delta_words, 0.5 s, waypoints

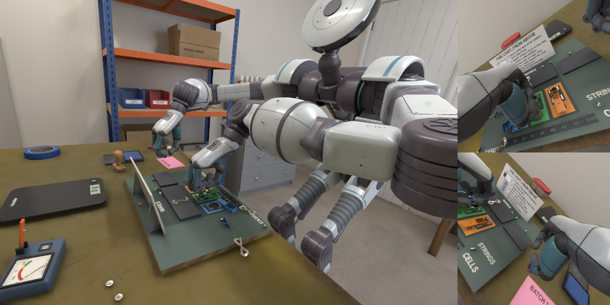R -203 285 771, 0 100 0, -54 0 -84, 3, tips 24 41 133, 27 75 136, 9 54 93. L -44 321 596, 0 100 0, 78 0 62, 0, tips 25 -45 132, 27 -75 135, 8 -54 92. Base. Camera 357, 3 31 95, 100 -9 0

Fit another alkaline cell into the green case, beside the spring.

R right 0 close 1t500500500i500500500m499500500 L down 1 tipaway 0 open 4t500505503m500500499
